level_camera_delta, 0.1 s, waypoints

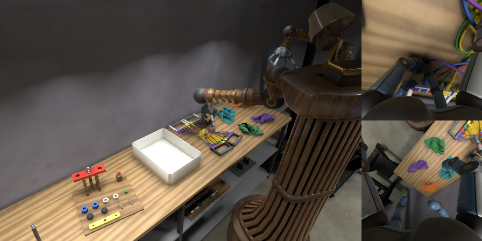R 780 644 1765, 0 100 0, -70 0 71, 163, tips 0 -148 155, 79 1 179, 0 35 132, -80 0 179. L 293 1153 1771, 1 100 -6, 28 -6 -96, 163, tips 0 149 155, 8 0 177, 0 -34 132, -6 -1 175. Base. Camera 1170, 3 54 84, 100 -5 0

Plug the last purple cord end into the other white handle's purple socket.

R501500500500499500499t500500500i501501500m500500500r500500500 L501501499500514500501t500500500i493500496m500501500r505500497 B500500500
